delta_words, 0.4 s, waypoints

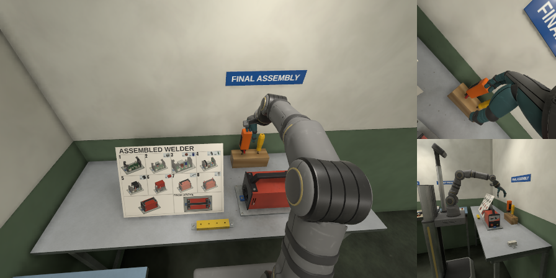R 176 441 561, 2 100 -1, -11 1 99, 58, tips 13 4 104, 17 75 105, 4 75 105. Base. Camera 715, 0 64 77, 100 0 0

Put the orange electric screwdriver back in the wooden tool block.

done
